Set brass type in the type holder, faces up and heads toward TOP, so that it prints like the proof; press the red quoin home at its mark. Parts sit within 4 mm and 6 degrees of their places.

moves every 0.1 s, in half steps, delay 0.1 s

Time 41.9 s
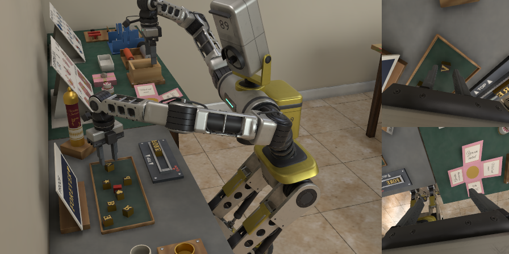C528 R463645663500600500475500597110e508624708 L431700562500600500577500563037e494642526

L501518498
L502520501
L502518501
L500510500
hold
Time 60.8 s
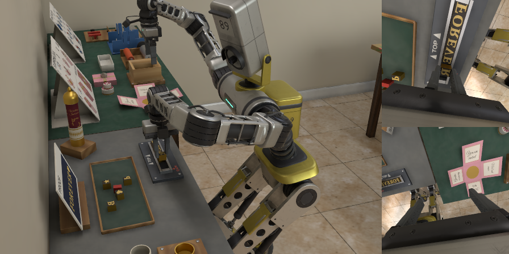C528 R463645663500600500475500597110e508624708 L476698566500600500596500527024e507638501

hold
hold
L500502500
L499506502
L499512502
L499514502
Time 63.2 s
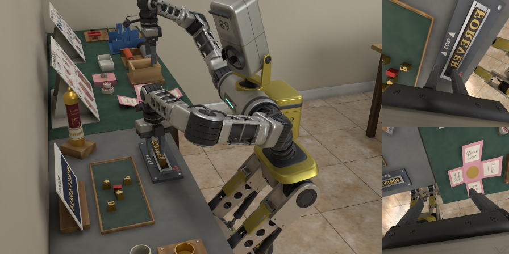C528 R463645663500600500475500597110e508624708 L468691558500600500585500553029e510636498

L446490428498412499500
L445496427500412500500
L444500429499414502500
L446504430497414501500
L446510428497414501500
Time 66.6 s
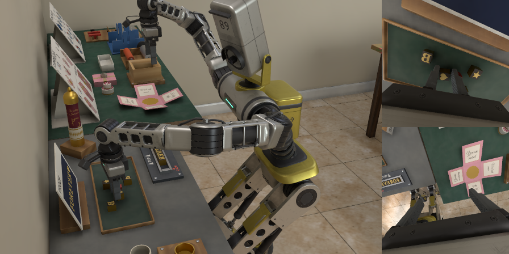C528 R463645663500600500475500597110e508624708 L445704523500600500462500592029e511642494

L505500502
hold
L500500500501502498471
hold
L500500500500500500500
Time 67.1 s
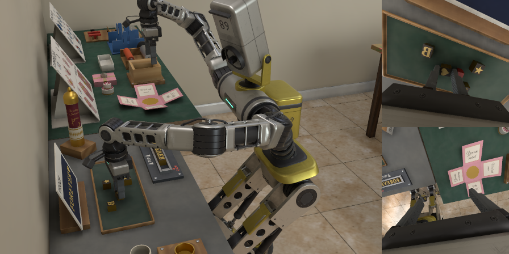C528 R463645663500600500475500597110e508624708 L445704523500600500462500593024e511642494

hold
hold
hold
L500478500
L503454503500504500500
L516434522500526500500
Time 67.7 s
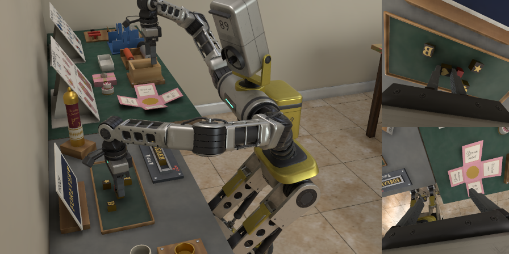C528 R463645663500600500475500597110e508624708 L446698524500600500465500594024e512640494

L534430541500550500500
L546448553500570500500
L551470558500582500500e512482497
L552486560501586498500e507488499
L554492561501586498500e505494498
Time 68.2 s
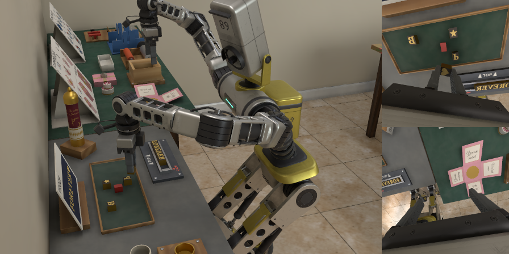C528 R463645663500600500475500597110e508624708 L457688537500600499528501596024e515635494

L554498561501588498500
L554502561501588498500
L555508564501588498500
L553516563503584499500
L547530556503564499500
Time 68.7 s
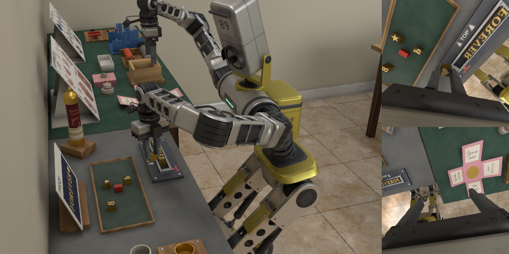C528 R463645663500600500475500597110e508624708 L472690554500600500589500545024e513636495

L540544544500542500500e484510512
L522542525500520500500
L507530510
L500516500
L500506500500500500500
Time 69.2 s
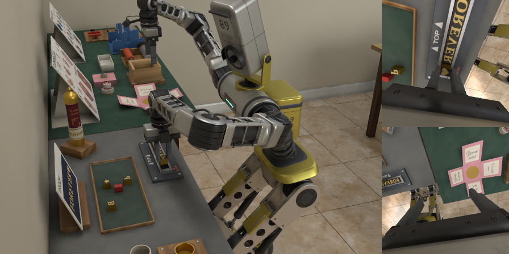C528 R463645663500600500475500597110e508624708 L477699560500600500596500527024e510639496

hold
hold
L500502500
L500506500
L499510502
L499514502
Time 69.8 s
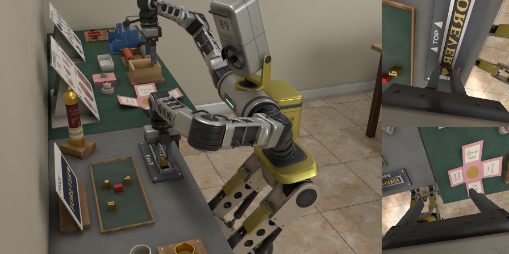C528 R463645663500600500475500597110e508624708 L477700561500600500596500527024e510639497

L498514504
L499512506
hold
L499502502
hold
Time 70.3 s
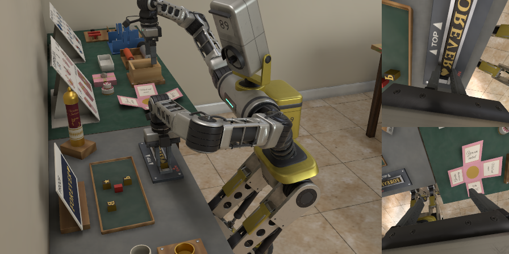C528 R463645663500600500475500597110e508624708 L477703562500600500596500527024e509640497

hold
hold
L499500502500500500510
L499500502500500500509
hold
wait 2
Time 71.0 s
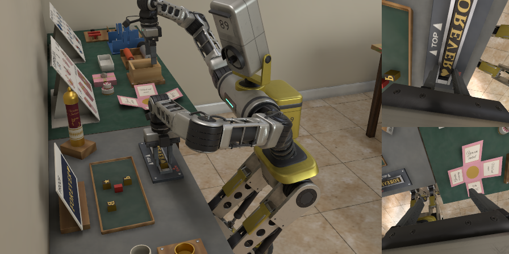C528 R463645663500600500475500597110e508624708 L477703562500600500596500527033e509640498

hold
L499478497
L494456493500500500504
L467444470
L437446444
L418462424
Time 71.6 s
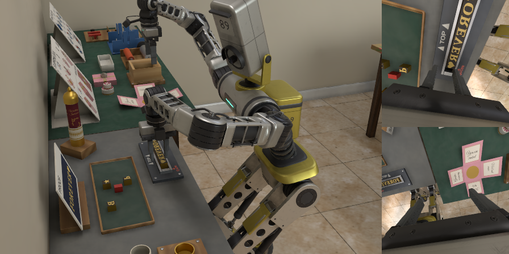C528 R463645663500600500475500597110e508624708 L468691553500600500596500527037e511638496

L410482417500498500500e502506495
L408502416e495510502
L411516419
L429532434
L448542453
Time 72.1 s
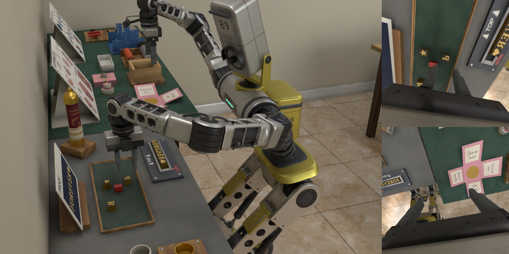C528 R463645663500600500475500597110e508624708 L446694532501600500596499528037e509642497

L471540476
L489532491
hold
L500506500
hold
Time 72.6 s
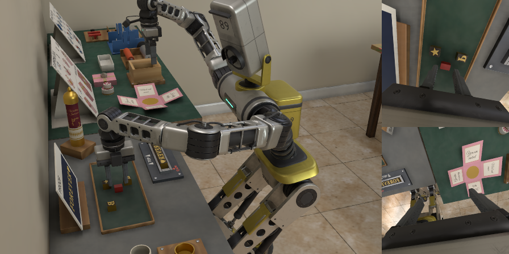C528 R463645663500600500475500597110e508624708 L443699530500600500596500528037e507645497

hold
hold
L500504500
L500510500500502500500
L500518500
L500522500
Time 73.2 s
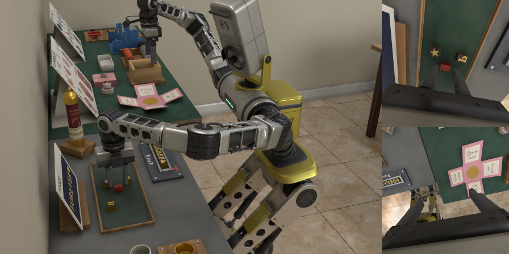C528 R463645663500600500475500597110e508624708 L444702530500600500596500527037e507646497

L499518502
L499508502
L500502500
L500500500500500500463
hold
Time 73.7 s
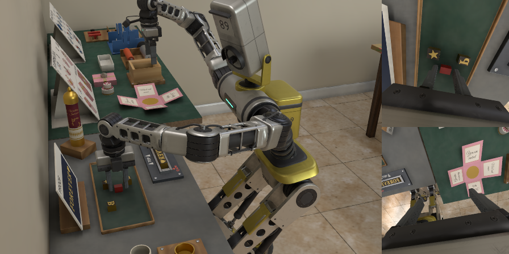C528 R463645663500600500475500597110e508624708 L443704530500600500596500527024e507648497

L500500500
hold
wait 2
L500478500
L505454504
L528432521
